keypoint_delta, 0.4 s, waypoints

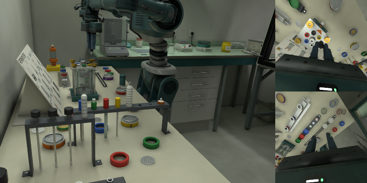R -358 120 1716, 0 100 0, 23 0 97, 34. L -225 173 1196, 0 100 -1, 75 -1 -66, 17. Base. Camera 449, 2 32 95, 100 -5 0

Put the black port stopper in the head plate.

R500500500 L479527533487501510513501488 B500500500
